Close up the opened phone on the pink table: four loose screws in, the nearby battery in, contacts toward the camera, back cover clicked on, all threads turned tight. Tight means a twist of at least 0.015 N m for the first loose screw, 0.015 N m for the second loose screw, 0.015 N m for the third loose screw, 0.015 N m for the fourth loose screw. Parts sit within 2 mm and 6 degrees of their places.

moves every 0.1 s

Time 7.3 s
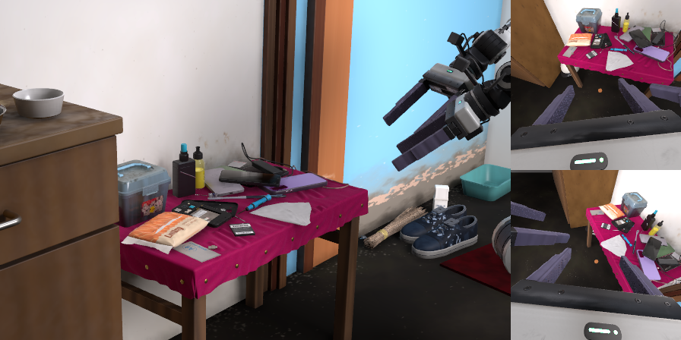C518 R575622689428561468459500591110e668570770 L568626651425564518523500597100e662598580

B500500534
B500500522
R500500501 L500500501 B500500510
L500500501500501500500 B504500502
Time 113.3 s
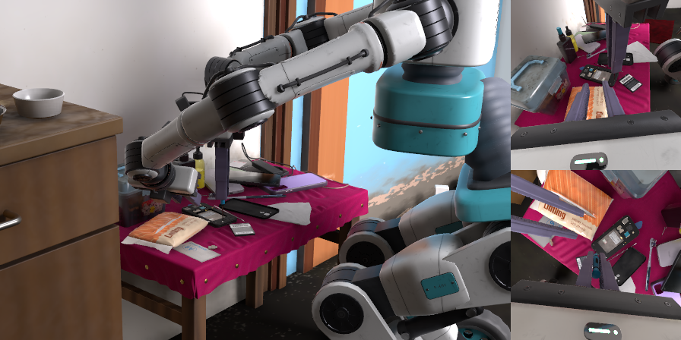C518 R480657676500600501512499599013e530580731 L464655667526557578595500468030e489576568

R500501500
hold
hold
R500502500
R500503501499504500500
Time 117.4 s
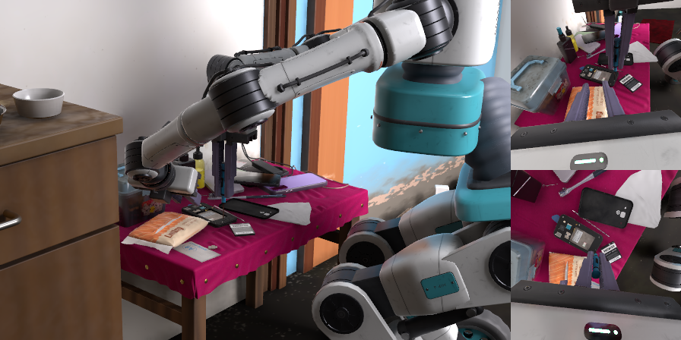C518 R481656676500600500594500465013e535590729 L464655667526557578595500468030e490576568

R499500500500441500500
R499499500500441500500
R499500500500441500500
R499500499500442500500
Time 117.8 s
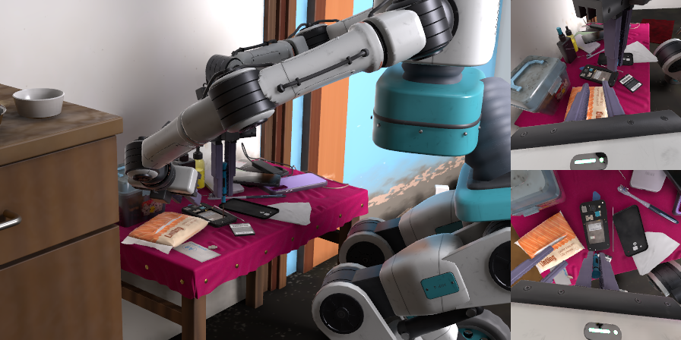C518 R481656676500600500586500551013e532584731 L464655667526557578595500468030e489576568

R499500499500442500500
R499500499499441500500
R500500499499441500500
R500500499500445500500
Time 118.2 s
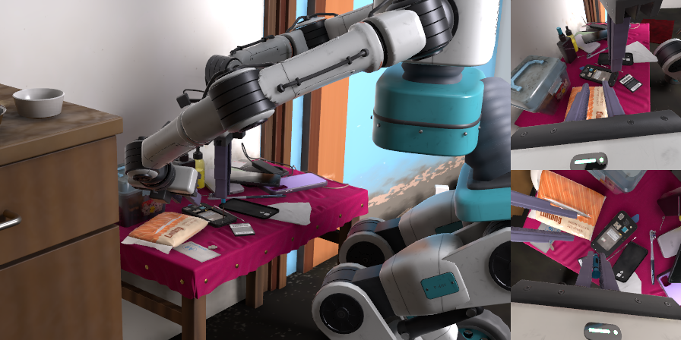C518 R481656676500600500514500599013e530580732 L464655667526557578595500468030e489576568

R499499499500466500500
R500500499500488500500
R500500500
hold
hold
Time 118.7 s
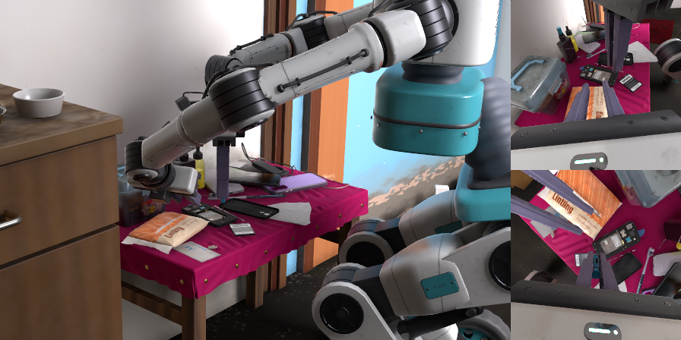C518 R481656676500600500494500600013e530579732 L464655667526557578595500468030e490576568

R500502500
R499504500
R499506500e500499500
R500506500500504500500
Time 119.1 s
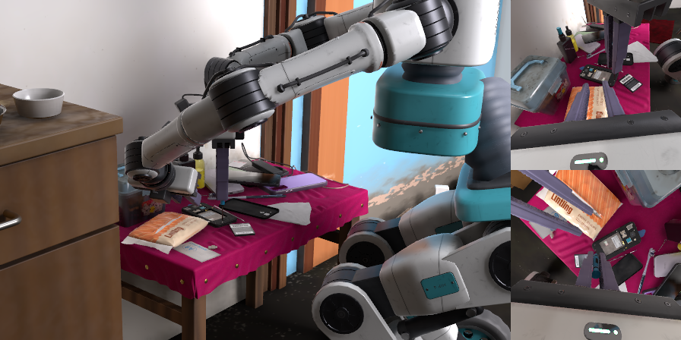C518 R480657676500600500494500600013e529579732 L464655667526557578595500468030e489576568

R500504500500525500500
R500504501500547500500
R501504501500557501500
R501504501500560501500
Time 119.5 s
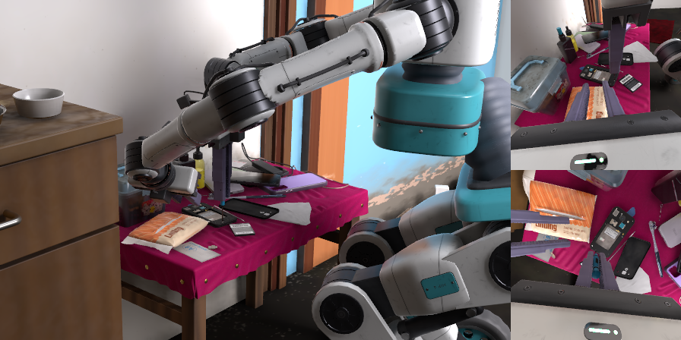C518 R480657676500600500550500586013e531582731 L464655667526557578595500468030e489576568

R501504501499560500500
R501504501499560500500e505510499
R501504501500560500500
R502504500500560500500
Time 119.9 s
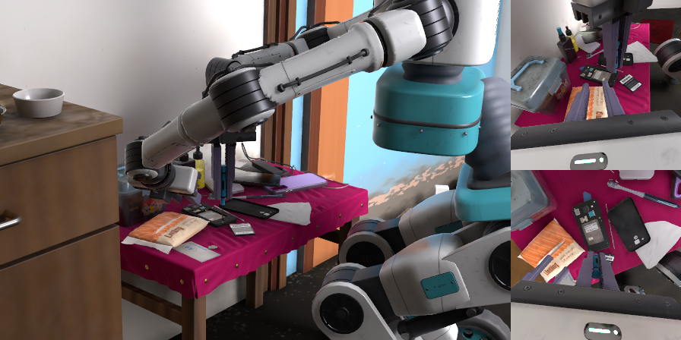C518 R481657676500600500599500514013e533586731 L464655667526557578595500468030e490576568

R502504500500560500500
R501504500500560500500
R501504500499560500500
R501504500499559500500
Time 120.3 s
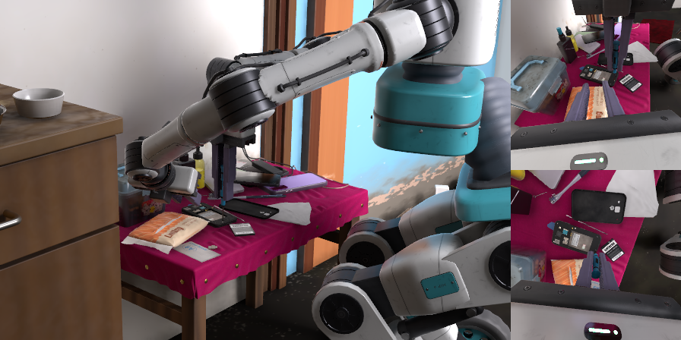C518 R481657676500600500573500431013e536592728 L464655667526557578595500468030e490576568

R501504499500559500500e506513493
R501504499500560500500e506512492
R500504499500560500500
R500504499499560500500
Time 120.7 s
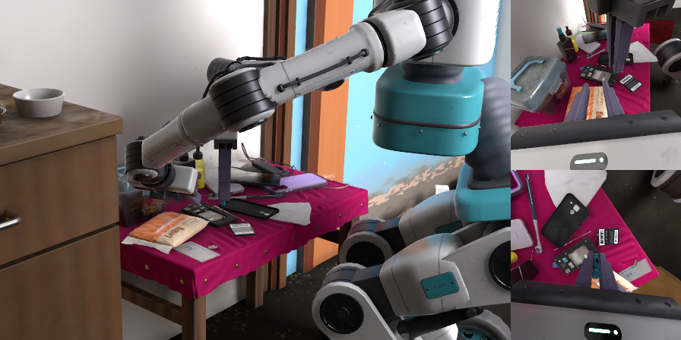C518 R481657676500600500492500400013e538597725 L464655667526557578595500468030e489576568

R500504500499560500500
R500504500500560500500
R500504500500560500500
R500503500500560500500e508512486
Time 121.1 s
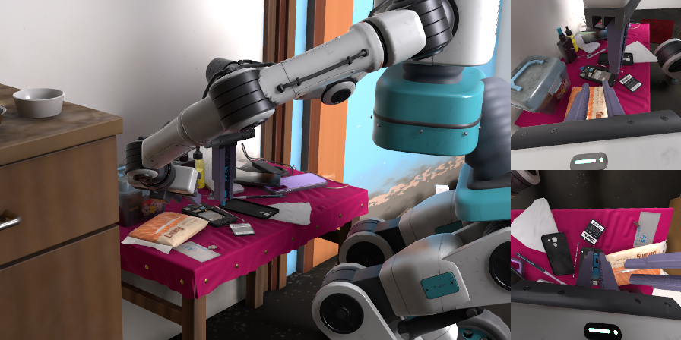C518 R481657675500600500417500444013e542603718 L464655667526557578595500468030e490576568

R500503500500560500500
R500503500500552500500
R500499501500510500500
R501495501500466500500
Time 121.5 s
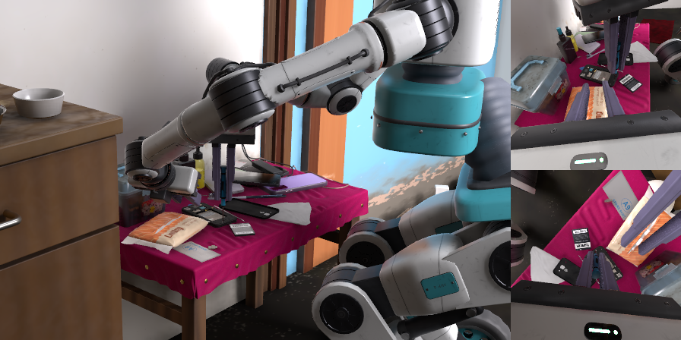C518 R481657675500600500400500499013e544607714 L464655667526557578595500468030e489576568

R501494500500445500500e491488519
R501497500500441499500e491486519
R501499501500442499500
R501500501499442499500
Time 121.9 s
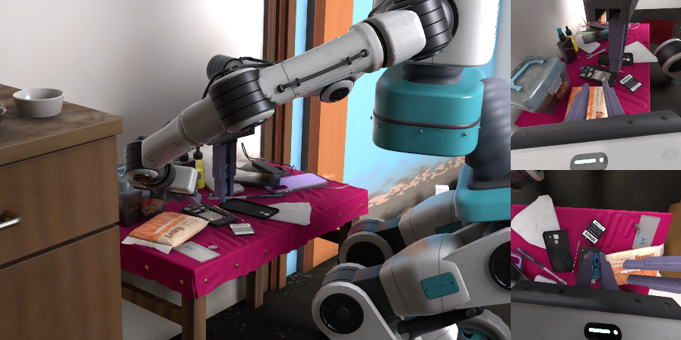C518 R482656675500600500436500423013e540601721 L463655667526557578595500468030e489576568

R500500501499441500500
R500500502500441500500
R500500501500441500500
R500500501500441500500e492484511
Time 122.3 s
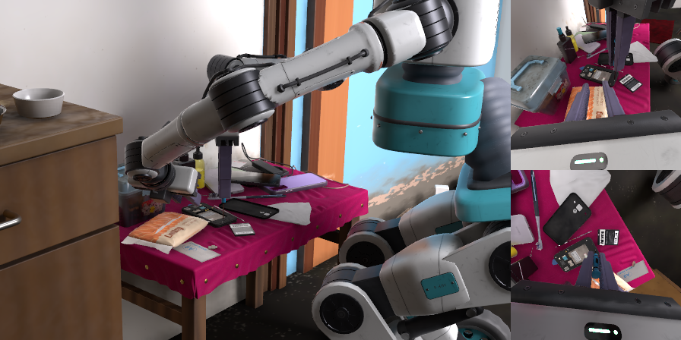C518 R482656676500600500520500402013e537596726 L463655667526557578595500468030e489576568

R499500501500442500500
R499499501500442500500
R499500501500441500500
R499500500500441500500
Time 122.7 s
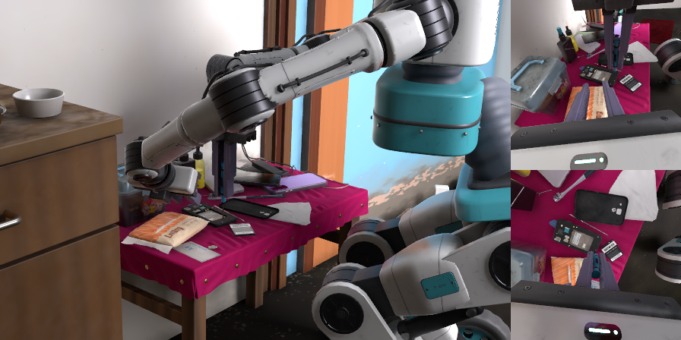C518 R481656676500600500589500454013e534590730 L464655667526557578595500468030e489576568

R499500500500441500500
R499500500500441501500
R499500500500441501500
R499500499500441500500
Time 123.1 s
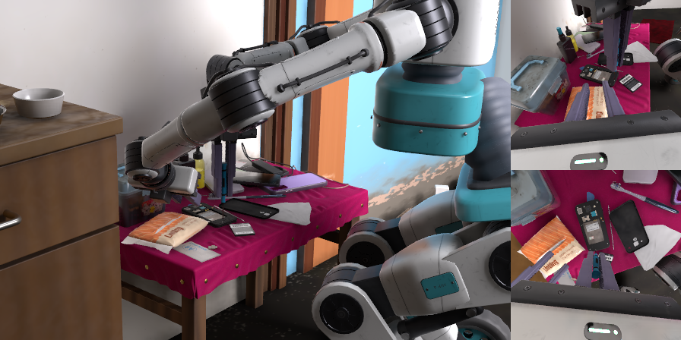C518 R481656676499600500591501541013e532585731 L464655667526557578595500468030e489576568

R499499499500441500500
R499500499500441500500e494487502
R499500499500441500500
R500500499500446500500
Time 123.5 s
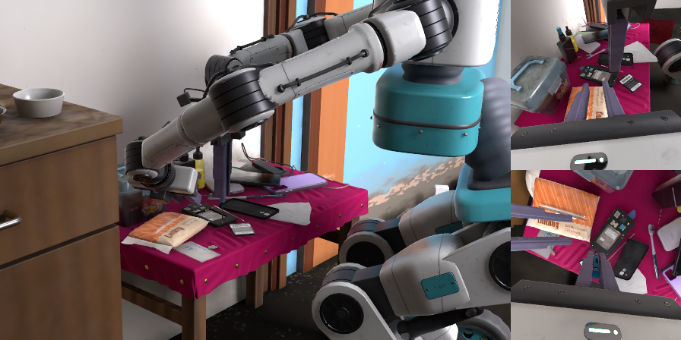C518 R480656676500600500524500597013e530580732 L464655667526557578595500468030e489576568

R501499499500466500500
R500499500500488500500
hold
hold
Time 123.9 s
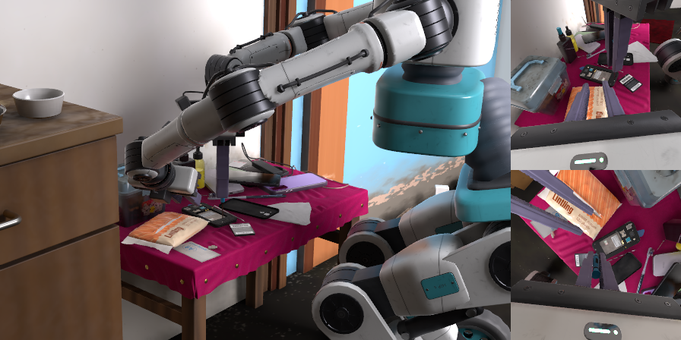C518 R480656676500600500494500600013e529578732 L464655667526557578595500468030e489576568

R500503500
R500506500
R500507500
R499505500500504500500
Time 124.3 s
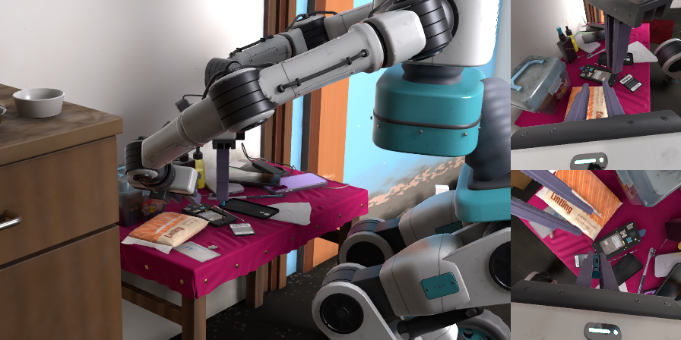C518 R481657676500600500494500600013e530579732 L464655667526557578595500468030e489576568

R499504500500525500500
R500504501500547500500
R501504501500557501500
R501504501500560501500
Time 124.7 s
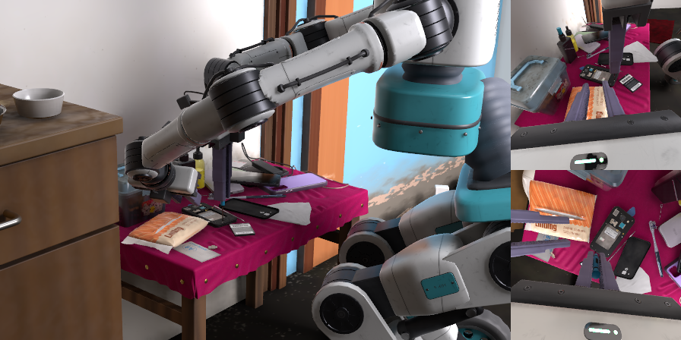C518 R480657676500600500550500586013e531582731 L464655667526557578595500468030e489576568

R501504501500560500500e505509499
R501504501500560500500
R501504501500560500500
R501504501500560500500
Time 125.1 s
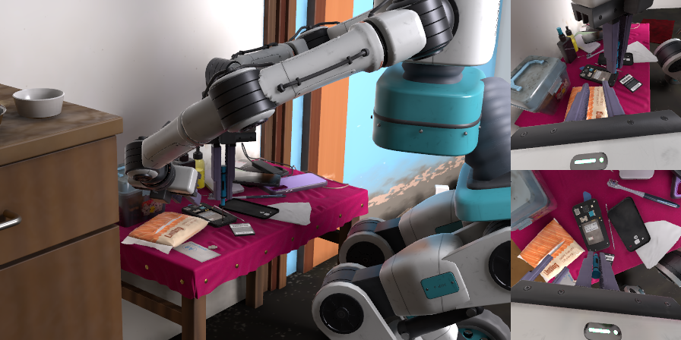C518 R481657676500600500599500514013e533587730 L464655667526557578595500468030e490576568

R501504500500560500500
R501504500500560500500
R501504500500560500500
R501504500500560500500e506512495
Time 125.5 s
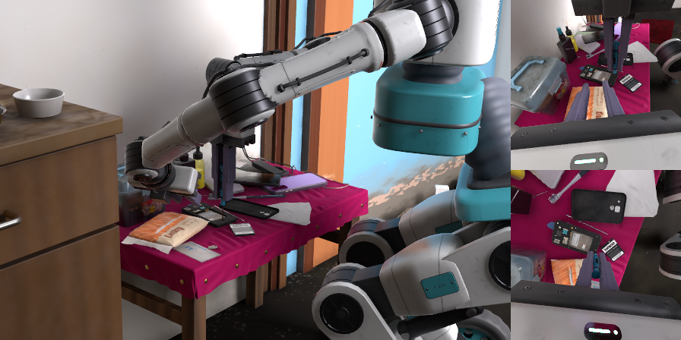C518 R481657676500600500573500431013e535592728 L464655667526557578595500468030e490576568

R501504500500559500500
R501504500500559500500
R501504500500560500500
R500504500500560500500
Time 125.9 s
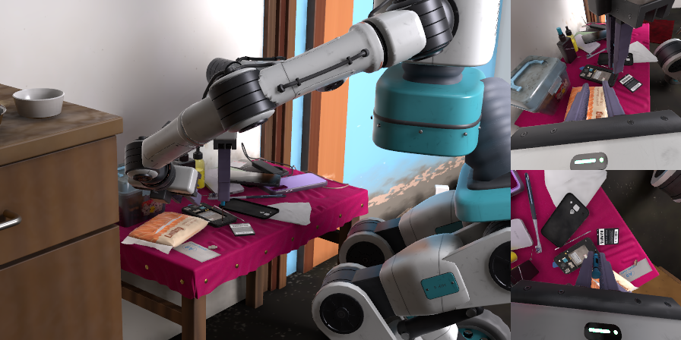C518 R481658676500600500492500400013e538598724 L464655667526557578595500468030e489576568

R500504500500560500500
R500504500500560500500
R500504500499560500500e508512488
R500504500499560500500e508511488
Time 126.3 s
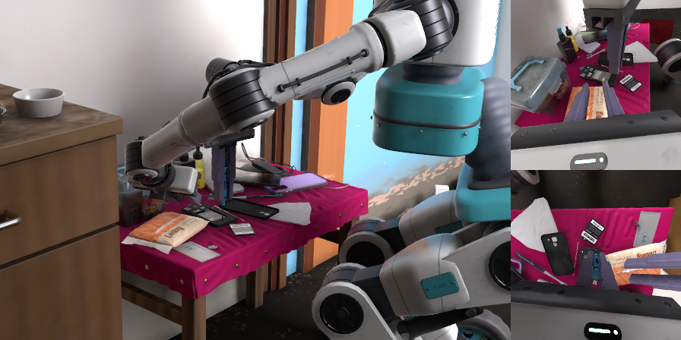C518 R481658675500600500417500444013e541603719 L464655667526557578595500468030e489576568

R500504500500560500500
R500503500500552500500
R501499500500510500500
R501495500500465500500
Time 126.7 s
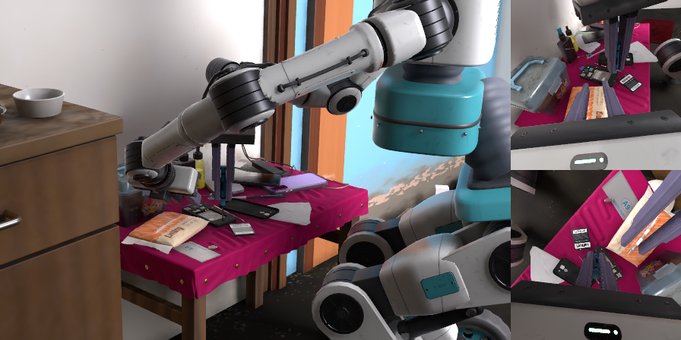C518 R481657675500600500400500499013e544606714 L464655667526557578595500468030e490576568

R500494501500445500500
R501497501500442499500e490486518
R501499501500442499500
R500500501499442500500
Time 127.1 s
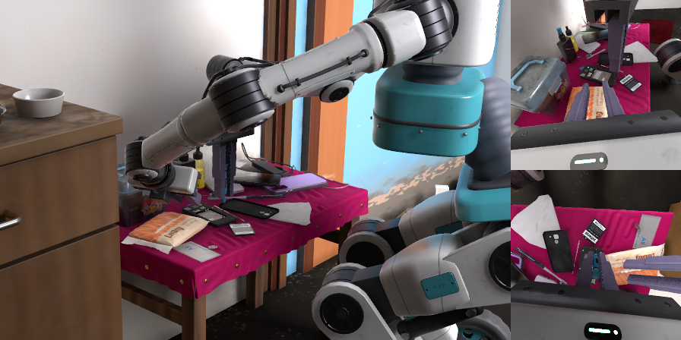C518 R481656676500600501436500423013e540601721 L464655667526557578595500468030e489576568

R500500500499441500500
R500500501500441500500
R500500501500441500500
R500500501500441500500e492484510
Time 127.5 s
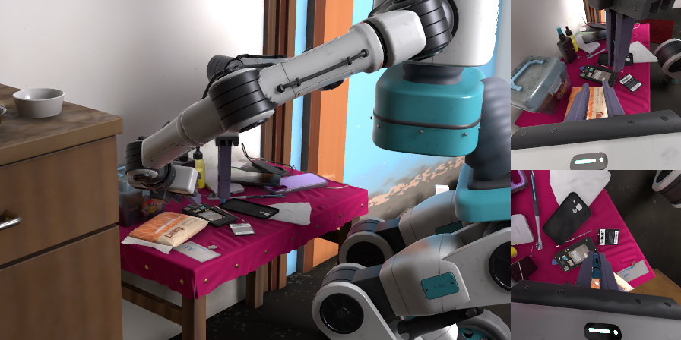C518 R481656676500600500520500402013e537596726 L464655667526557578595500468030e489576568

R500499501500441500500
R499499501500442500500
R499500501500442500500
R499500500500441500500
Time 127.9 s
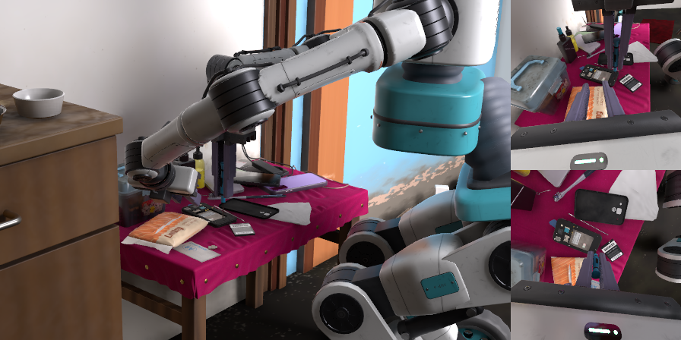C518 R481656676500600500589500454013e534590730 L463655667526557578595500468030e490576568

R499500500500441500500
R499500500500441500500
R499500500500441500500
R499500499500441500500
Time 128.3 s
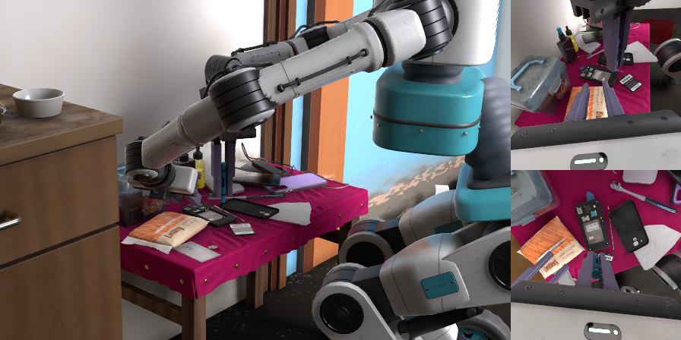C518 R481656676500600500591500541013e532585731 L464655667526557578595500468030e490576568

R499500499500441501500
R500500499499441500500e495488504
R500499499500441500500
R499499499500445500500
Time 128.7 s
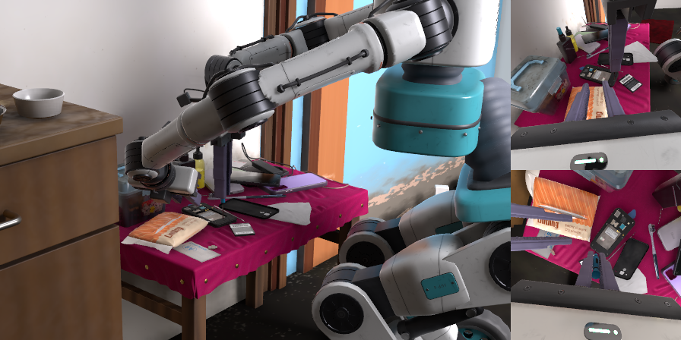C518 R481656676500600500524500597013e530580732 L464655667526557578595500468030e489576568

R500500499500466500500
hold
R500500500500498500500
R500500500
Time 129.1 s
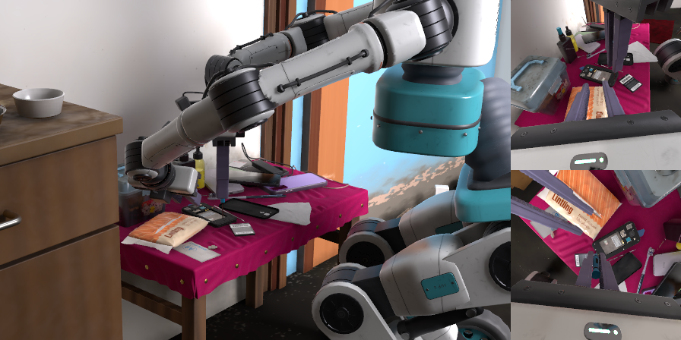C518 R480656676500600500494500600013e529579732 L464655667526557578595500468030e489576568

hold
hold
R500503500
R500505500
R500506500
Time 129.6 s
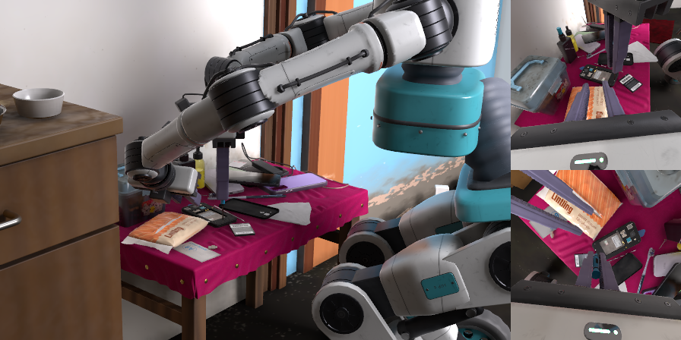C518 R481657676500600500494500600013e529579732 L464655667526557578595500468030e489576568

R500505500500505500500
R500504500499525500500
R500504501499547500500
R500504501500558500500
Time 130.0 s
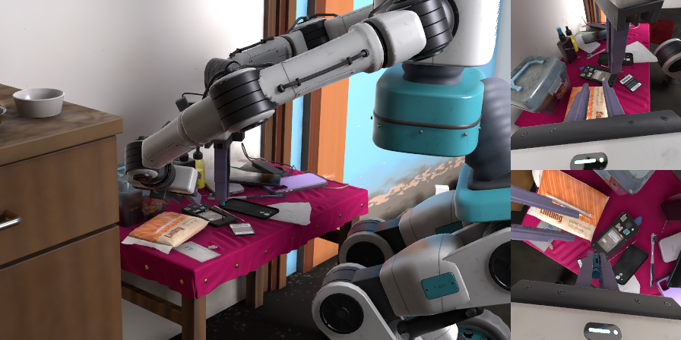C518 R480658676500600500530500595013e530581731 L464655667526557578595500468030e489576568

R501504501500560500500e504509499
R501504501500560500500
R501504501500559500500
R501504501500559500500
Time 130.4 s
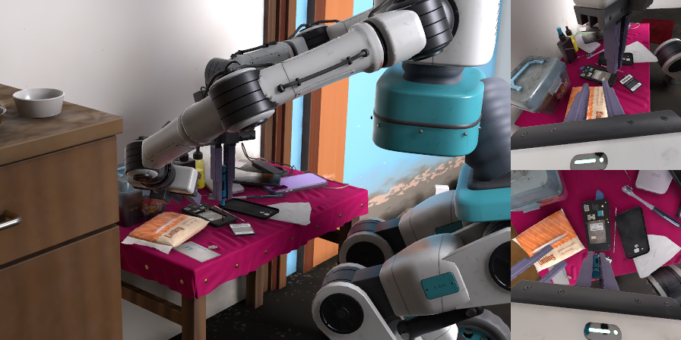C518 R481658676500600500593500536013e532585731 L464655667526557578595500468030e489576568

R502504500500560500500
R501504500500560500500
R501504500500560499500
R501504500500560499500
